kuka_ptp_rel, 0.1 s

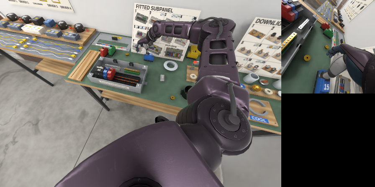R joints 94 58 -112 72 111 -38 -22, 590 -325 938, 0 0 -100, 89 46 0, 58, tips 13 4 105, 20 75 106, 6 74 106, -8 34 55, -18 33 50. Torso joints 678. Base. Camera 107 -34 1380, 41 -23 -88, -50 -87 0

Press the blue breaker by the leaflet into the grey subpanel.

PTP_REL {A1 -2.16, A2 -0.28, A3 3.55, A4 -5.27, A5 4.43, A6 -5.31, A7 -10.46}
GRIP(57.8)
